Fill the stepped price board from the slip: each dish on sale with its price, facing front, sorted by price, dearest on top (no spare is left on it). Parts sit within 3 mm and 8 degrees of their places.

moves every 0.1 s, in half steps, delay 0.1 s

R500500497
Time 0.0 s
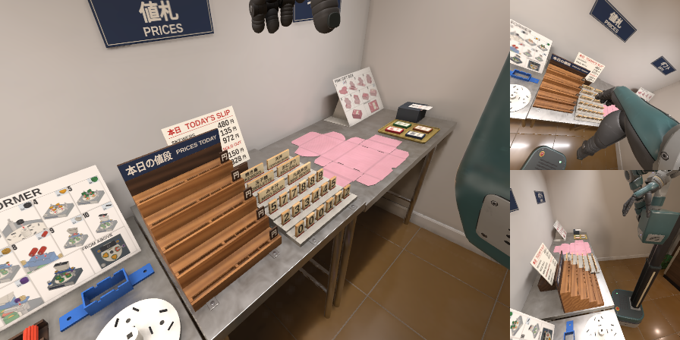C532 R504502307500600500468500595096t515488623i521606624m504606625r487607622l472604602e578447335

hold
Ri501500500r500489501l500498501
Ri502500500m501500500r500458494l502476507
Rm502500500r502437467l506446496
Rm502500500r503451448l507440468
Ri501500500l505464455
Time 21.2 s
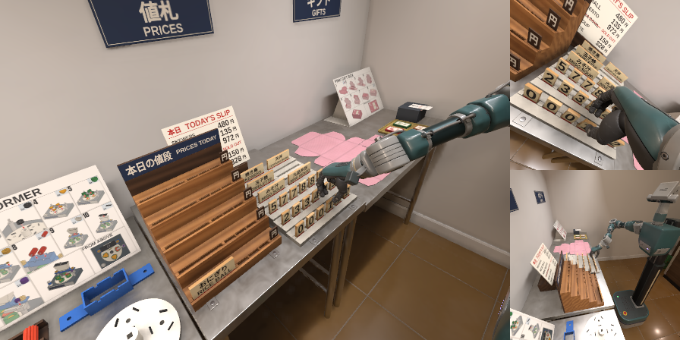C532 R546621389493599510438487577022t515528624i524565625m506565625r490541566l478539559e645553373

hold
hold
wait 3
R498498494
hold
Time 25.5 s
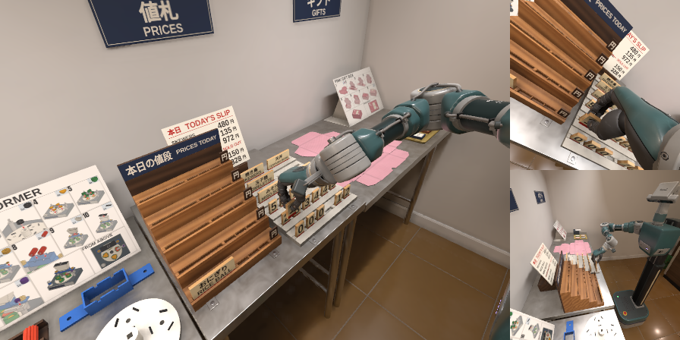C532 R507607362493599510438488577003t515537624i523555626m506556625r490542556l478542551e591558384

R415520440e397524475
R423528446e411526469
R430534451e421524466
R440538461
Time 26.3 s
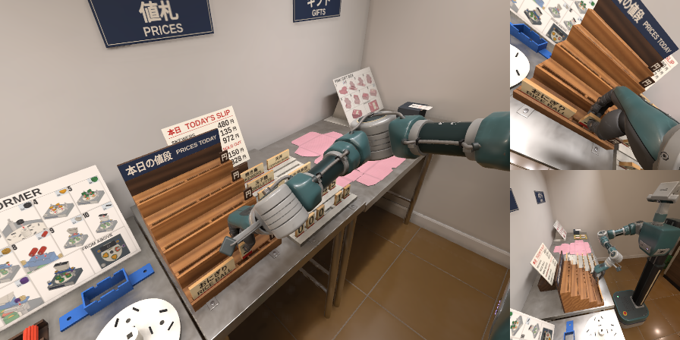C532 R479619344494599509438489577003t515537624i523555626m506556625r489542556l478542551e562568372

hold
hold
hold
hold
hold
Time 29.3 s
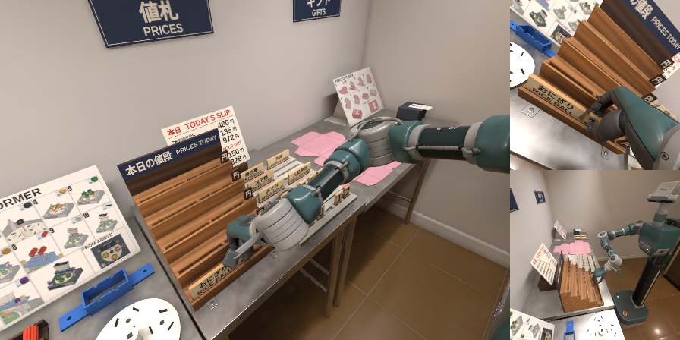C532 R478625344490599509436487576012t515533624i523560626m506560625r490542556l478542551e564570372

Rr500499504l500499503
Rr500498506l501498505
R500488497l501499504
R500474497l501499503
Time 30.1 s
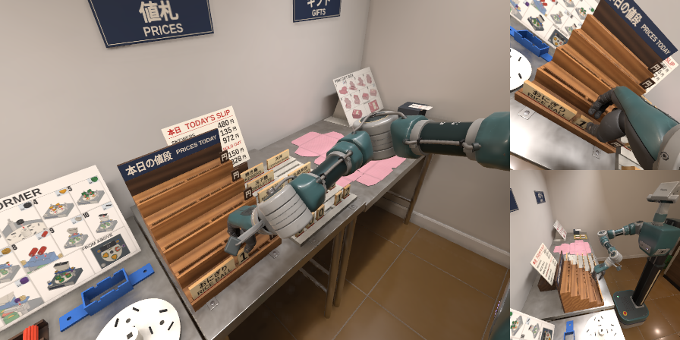C532 R482616346490599509436486576016t515531624i523562626m506562625r490540565l478539559e568567375

R572480545t500497500r500500501l501500501e575476535
R580486554500502497500e593478535
R582494563e604482529
R578500571e607480521
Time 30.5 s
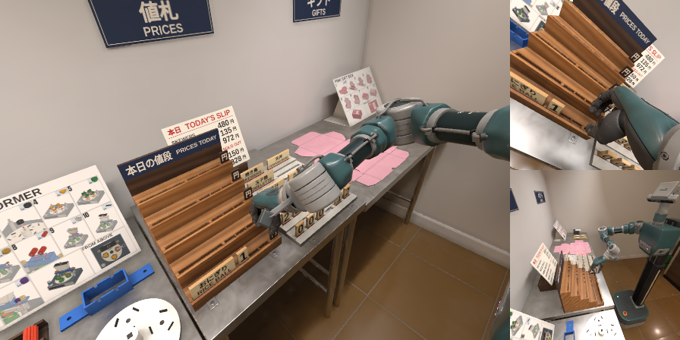C532 R499613358491599510437487577022t515529624i524566625m506566625r490540566l479539560e587562382

R572508576502502499500e607482514
R563512578e600482506
R553516575
R544520570
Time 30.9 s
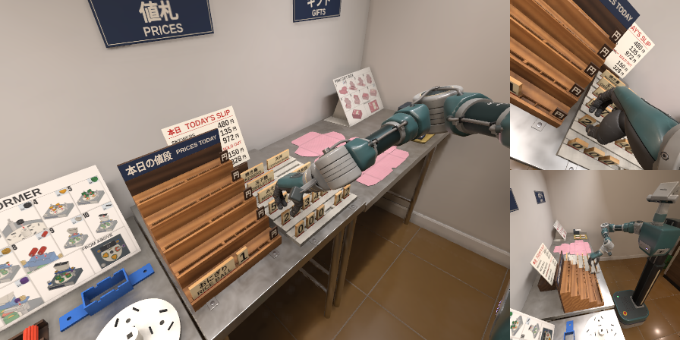C532 R515616378492599510438487577022t515529624i524566625m506566625r490540566l479539560e609558384

R533520553
R520516535
R509510518
hold
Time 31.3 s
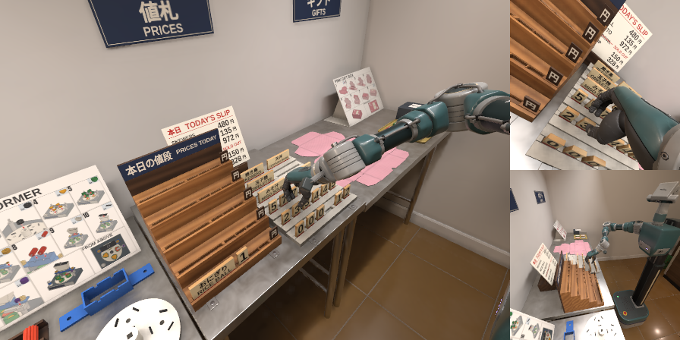C532 R519619385492599511437487577022t515529624i524566625m506566625r490540566l479539560e617558383

R500500497
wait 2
R500508497500502497500
R500518497
R499524496
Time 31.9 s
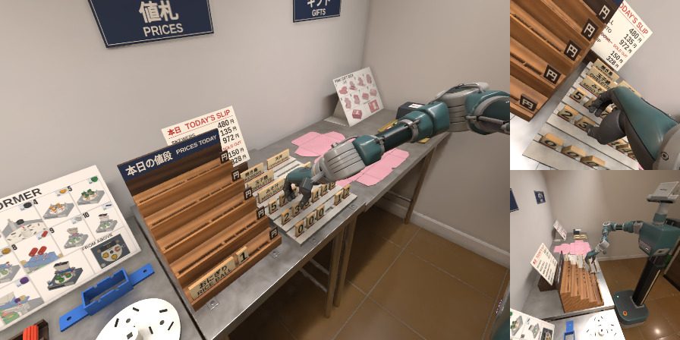C532 R519622385493599511438488577022t515529624i524566625m506566625r490540566l479539560e616559383

R500522497t500502500
R500516497t500504500i500496500m500496500
hold
R499500498i500496500m500496500
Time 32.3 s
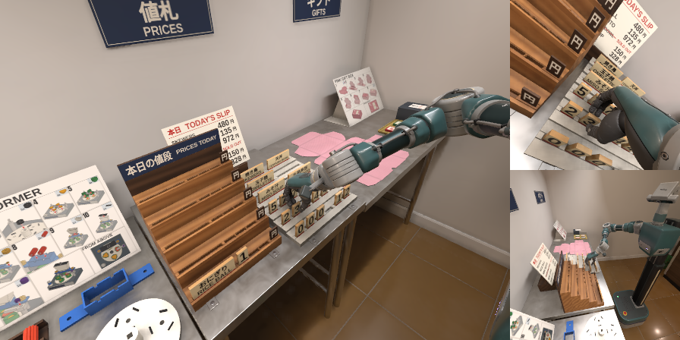C532 R519625385493599511438488578016t515532624i524563625m506563625r490540566l479539560e616561382

Rt500504499i499500500m500499500l500500499
Rt500499500l500500499
Rt500503500i500496500m500496500l501500500
Ri500496500l500500501
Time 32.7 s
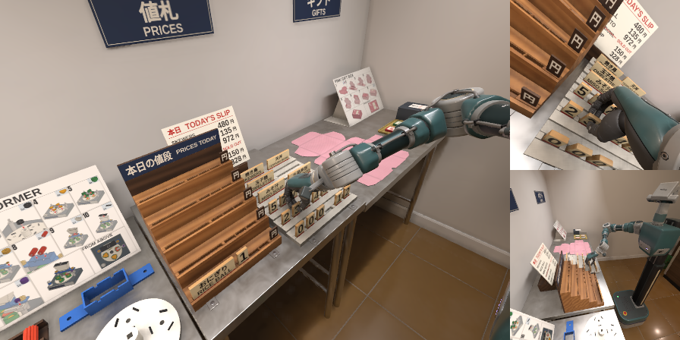C532 R519625385493599511438488577013t515533624i524561625m506561625r490540566l479539559e616561382

Rt500504500i500496500m500496500
Rt500504500i500496500m500496500
Rt500504500i500496500m500496500
Rt500501500i500499500m500499500
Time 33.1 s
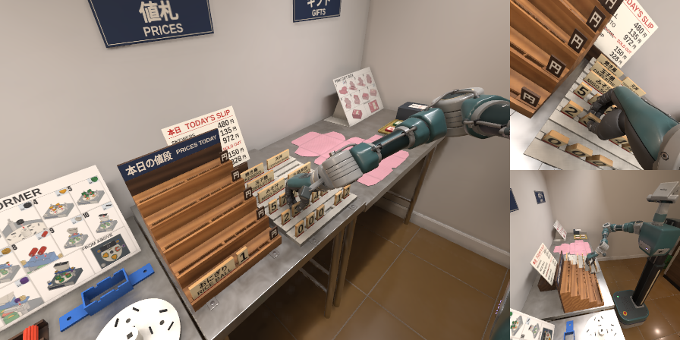C532 R519625385493599511438487577005t515536625i524557626m506556626r490540566l478539560e616561382

Rt501508497i499498498m500498498r500500499l501500499
Rt502514495i499495498m499495497r500500497l501500497
Rt502517493i498493497m499492496
R500484497t502515494r500500497l501500497
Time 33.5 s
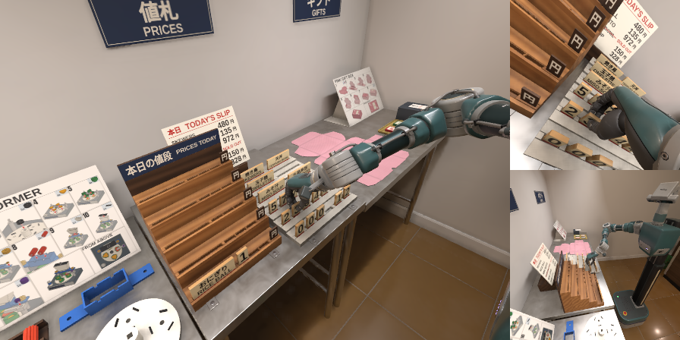C532 R519625385493599511438488577003t515538624i524557625m506556625r490540564l479539558e616561382

R500460497i499492497r500500497l501501497e504474505
R499442498
R499436496t501515495r500500497l500500498
R487438484l500500498
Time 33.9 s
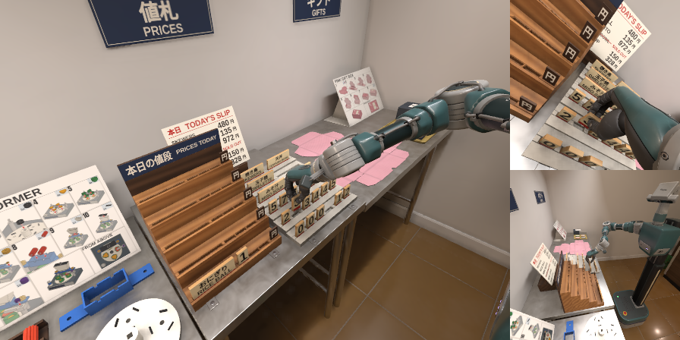C532 R519613384493599511438487578003t515538624i524557625m506556625r490540560l479540554e617555383

R470446470r500501497l500500498
R450456451499500498500
R432468434r500501498l500501498e409492509
R422484426e393500501
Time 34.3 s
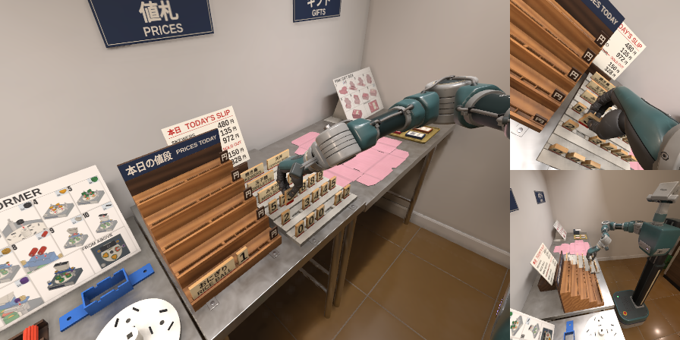C532 R507604373494599510438488578003t515538624i524556625m506556625r490541557l478540552e603553385

R422500422499498498500e390512491
R424520422r500501499l500501499e392522481
R427536423e400530475
R442548431e416536470
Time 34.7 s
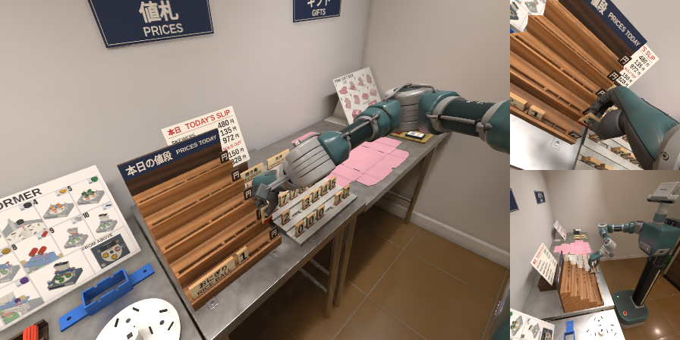C532 R492608359494599509437489577003t515538624i524556625m506556625r490542556l478541551e579557382

R459556443e438538471
R476550460
R487538474500500500500
R496522485
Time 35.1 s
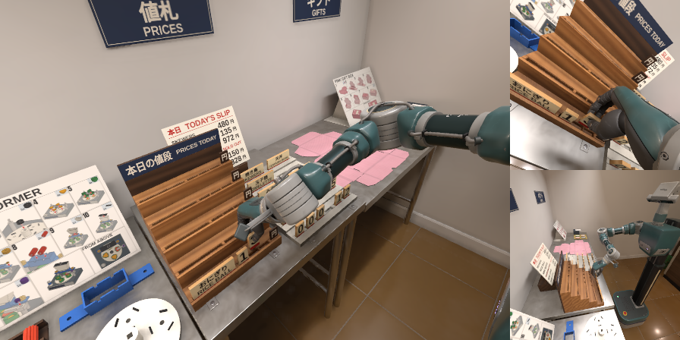C532 R485620350495599509438490577003t515538624i524556625m506556625r490542556l478542551e570564377

R498508494
hold
hold
hold
R500502497500498503500
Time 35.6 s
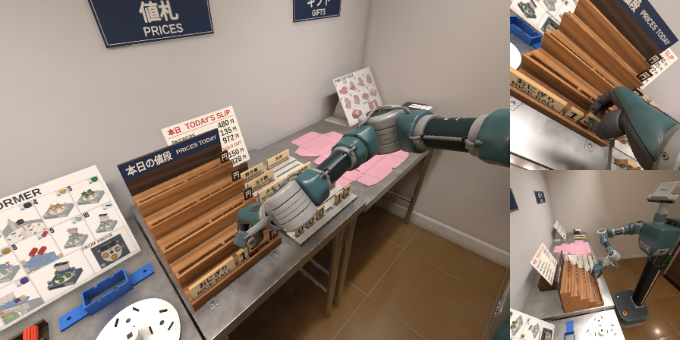C532 R485620350494599509438490577003t515538624i524556625m506556625r490542556l478542551e569565376

R503506497501494504500
R503508497
R500508497
R499510496500498500500
